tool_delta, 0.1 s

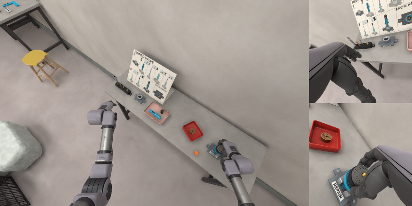R 441 929 124, 0 100 0, 14 0 99, 50, tips 15 14 124, 23 78 125, 5 79 125, -12 43 56, -28 40 50. L -276 817 339, 0 100 0, 4 0 -100, 96, tips 15 12 123, 26 -105 124, 5 -106 125, -16 -106 122, -40 -102 103. Base. Camera 1034, 0 89 45, 100 0 0

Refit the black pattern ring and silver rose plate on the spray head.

R499500501500500499501t500499500i500501500m500501500r500500500l500499501 L500500500 B500500500
